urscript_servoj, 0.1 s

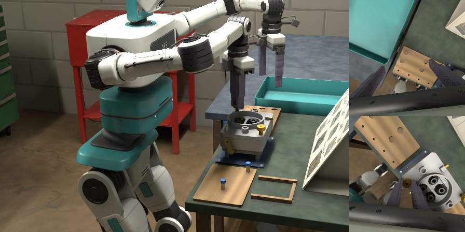R joints 104 9 -90 95 -75 91 -137, 384 30 128, -1 0 -100, 70 -72 0, 23. L joints 110 53 -96 104 104 -97 87, 442 260 148, 0 0 -100, 59 -81 0, 128. Torso joints 355. Base. Camera 826 -1628 794, -34 86 -38, 93 36 -4
servoj([1.8198, 0.1494, -1.5648, 1.6621, -1.3163, 1.5940, -2.3996]) # right
rq_move(209) # right
servoj([1.9141, 0.9311, -1.6692, 1.8126, 1.8138, -1.6944, 1.5131]) # left
rq_move(1) # left
set_torso([0.355])
set_base([0.000, 0.000, 0.0000])

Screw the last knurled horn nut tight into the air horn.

servoj([1.8508, 0.1514, -1.5987, 1.6639, -1.2878, 1.5608, -1.9638]) # right
rq_move(254) # right
set_base([0.000, 0.000, -0.0001])
